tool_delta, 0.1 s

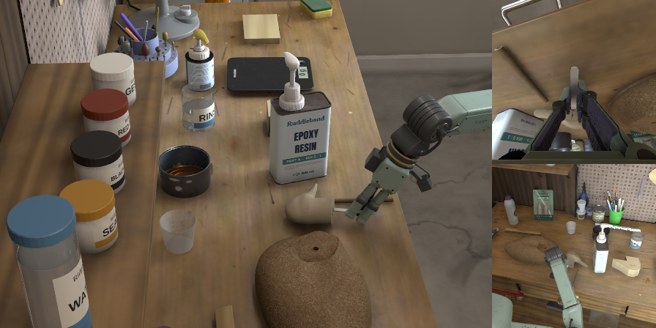R 223 1045 1267, -44 90 2, -20 -8 -98, 8. Base. Camera 1980, 0 59 81, 100 0 0

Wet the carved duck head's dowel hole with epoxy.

R502500504500500500492 B500500500
